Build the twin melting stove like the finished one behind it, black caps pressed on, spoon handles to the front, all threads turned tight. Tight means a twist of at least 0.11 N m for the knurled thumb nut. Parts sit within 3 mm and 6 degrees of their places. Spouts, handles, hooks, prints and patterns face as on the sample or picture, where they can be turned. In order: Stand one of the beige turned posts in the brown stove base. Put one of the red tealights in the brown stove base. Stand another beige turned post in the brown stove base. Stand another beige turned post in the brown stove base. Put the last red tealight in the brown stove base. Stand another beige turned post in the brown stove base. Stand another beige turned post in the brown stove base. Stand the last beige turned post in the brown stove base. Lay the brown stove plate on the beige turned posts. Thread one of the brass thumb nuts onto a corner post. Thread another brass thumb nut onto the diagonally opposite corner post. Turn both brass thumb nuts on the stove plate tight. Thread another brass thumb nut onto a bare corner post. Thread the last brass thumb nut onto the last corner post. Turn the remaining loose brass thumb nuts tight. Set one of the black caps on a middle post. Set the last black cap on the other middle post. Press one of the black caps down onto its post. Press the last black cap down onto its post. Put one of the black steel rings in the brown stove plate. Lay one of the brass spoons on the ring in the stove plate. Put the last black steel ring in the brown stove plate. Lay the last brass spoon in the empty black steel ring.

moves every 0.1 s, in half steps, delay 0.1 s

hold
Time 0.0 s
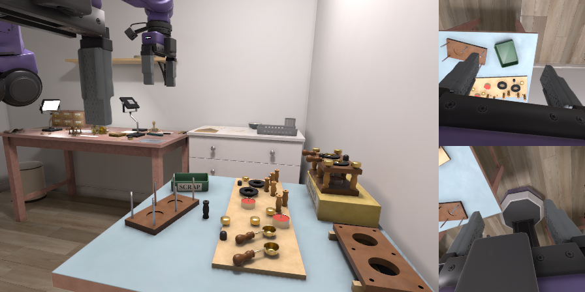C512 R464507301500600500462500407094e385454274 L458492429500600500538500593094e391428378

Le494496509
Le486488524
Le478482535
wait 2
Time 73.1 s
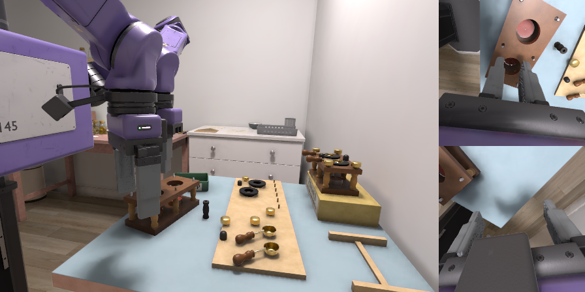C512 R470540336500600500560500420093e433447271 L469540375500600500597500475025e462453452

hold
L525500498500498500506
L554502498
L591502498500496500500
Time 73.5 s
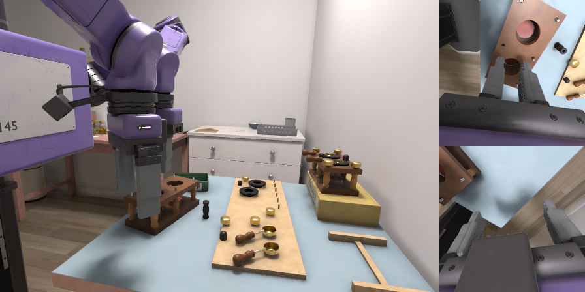C512 R470540336500600500560500420093e433447271 L469540375500600500597500476027e462453453

L615504498500494500500e524528491
L631504499500492500500e526534486
L635504499500492500500e530536479
L638504498501492498500e529534471
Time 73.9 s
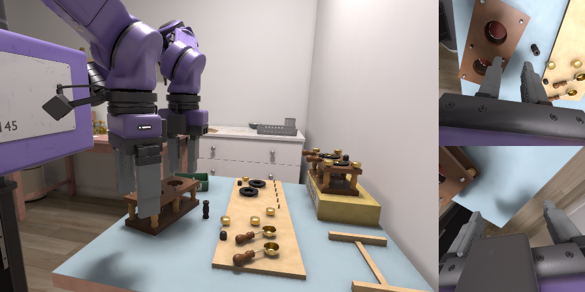C512 R470540336500600500560500420093e433447271 L485540375499600500598501479031e465456451

L638504498501492498500e530536463
L640504499501492498500e531538457
L640506499499492497500e531540453
L636512497499492497500e532546446
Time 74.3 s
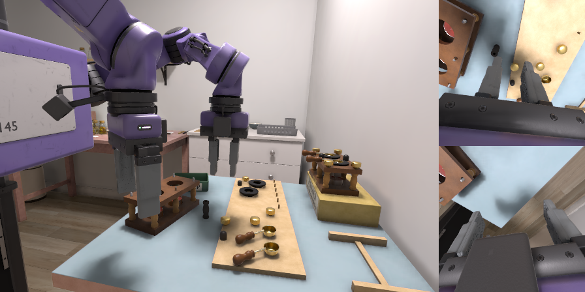C512 R470540336500600500560500420093e433447271 L504541375499600500598501482031e470462446

L625522496499494497500
L596534498499494497500
L563540498
L531532499
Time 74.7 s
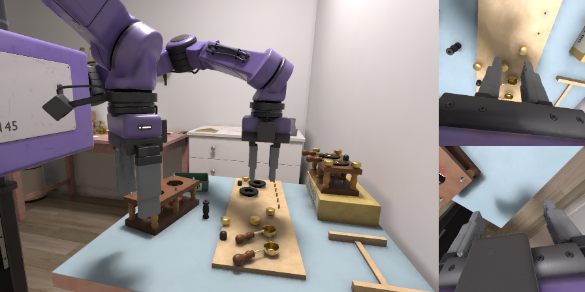C512 R470540336500600500560500420093e433447271 L525543374499600500599501486031e474470437

hold
L503506499
L500502500
hold
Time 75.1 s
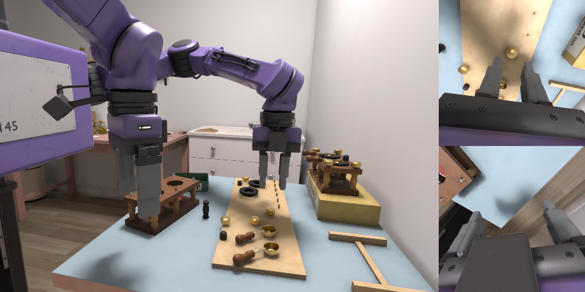C512 R470540336500600500560500420093e433447271 L530547374500600500599500488031e476473435

hold
L500544500
L500582500
L498598499
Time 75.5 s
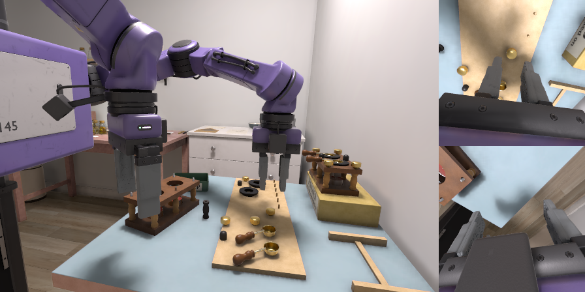C512 R470540336500600500560500420093e433447271 L531548374500600500599500488031e476473435

L501578498e510540492
L500544500500500500500e508530497
Le504518500
hold
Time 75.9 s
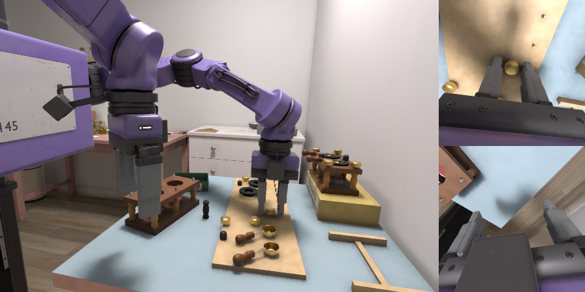C512 R470540336500600500560500420093e433447271 L531562374500600500599500487031e478479433

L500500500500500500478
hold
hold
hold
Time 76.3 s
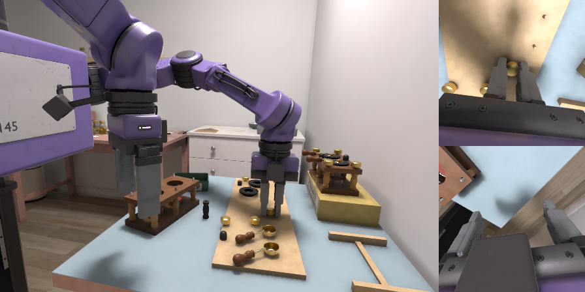C512 R470540336500600500560500420093e433447271 L530562374500600500599500487019e478480433

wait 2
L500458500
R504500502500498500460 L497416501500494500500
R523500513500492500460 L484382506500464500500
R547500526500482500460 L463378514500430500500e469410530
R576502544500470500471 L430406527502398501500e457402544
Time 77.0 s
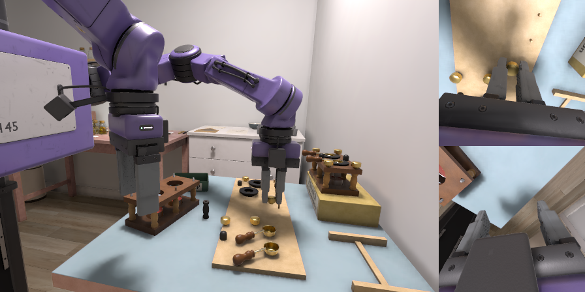C512 R471540336500600500561500421060e434447271 L530553374500600500600500491019e476475435

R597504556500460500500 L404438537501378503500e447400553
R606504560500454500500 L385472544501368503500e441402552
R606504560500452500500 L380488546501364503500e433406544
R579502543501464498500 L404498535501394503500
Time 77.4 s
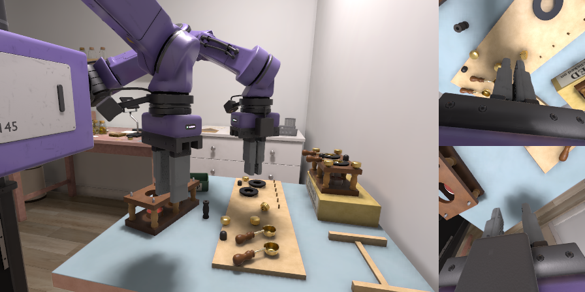C512 R484540344500600499574500433031e443452279 L518540379501600500587499548008e469459442

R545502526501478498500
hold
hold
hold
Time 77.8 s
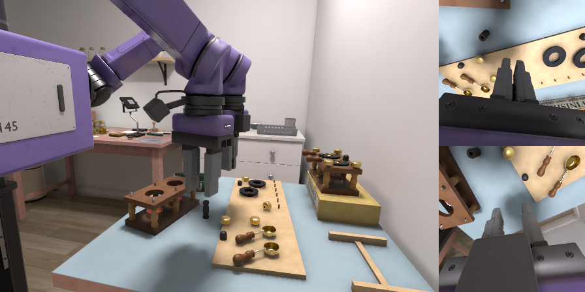C512 R494540349500600499584500446031e449457285 L506540383501600500558499582008e462450446

hold
L521500499500494500523
L545502494500486500500
L575504491500476500500
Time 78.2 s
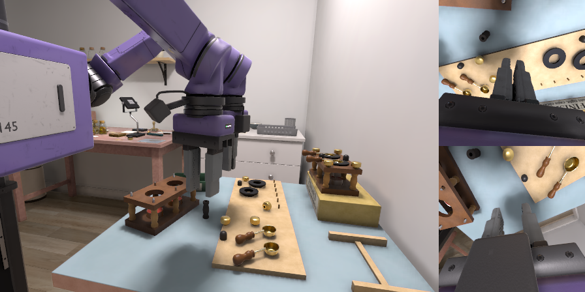C512 R494540349500600500584500446031e449457285 L506540383500600500556500583020e462450445

L595508489500468500500
L604516489500464500500e537544449
L600526489498464499500e539552450
L575536491499470497500e532548460
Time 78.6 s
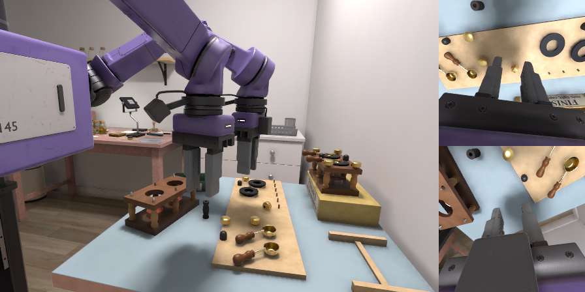C512 R494540349500600500584500446031e449457285 L519541382499600501543500590031e467454438

L549540494499478497500
L523530498
L509518500
hold
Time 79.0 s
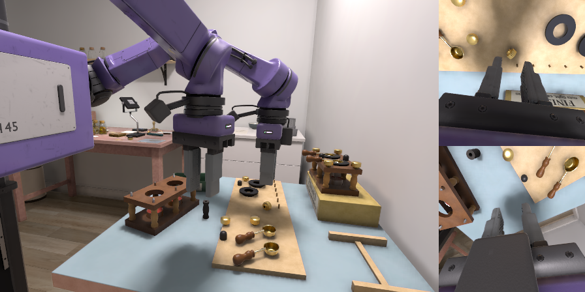C512 R494540349500600500584500446031e449457285 L529547381499600500530500595031e471461433

hold
hold
hold
R486496483500490500500 L502500501499514502497
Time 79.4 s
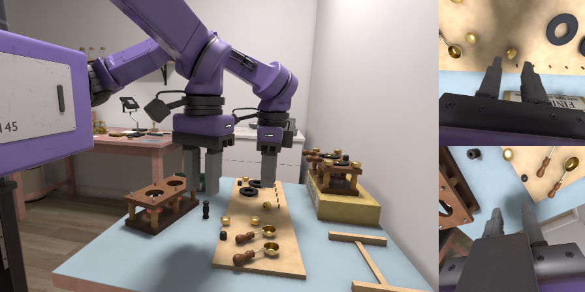C512 R494540349500600500584500446031e449457285 L530548381500600500530500596031e471462433

R471494462500480500500 L502502501497530503500
R456492442500470500500 L504502502496544505500
R448496432500462500500 L502504501494550504500
R445498428499458502500e456510418 L502502501494552504500
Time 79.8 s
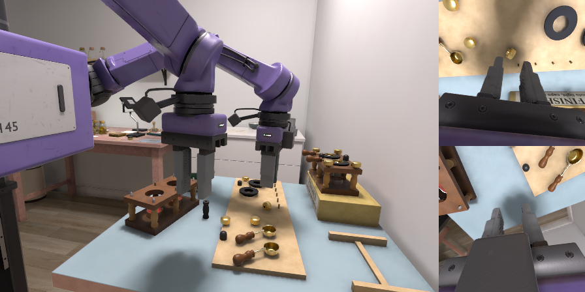C512 R491540345500600500588500453031e447456280 L530548381499600499541502591028e472463434

R445500428499456502500e455516417 L501504503494552504500
R451500435499462502500e457518427 L502504501494552504500
R459500446500472500500e461514442 L504504502494552504500
R472500465500482500500e474508466 L502504501492552503500
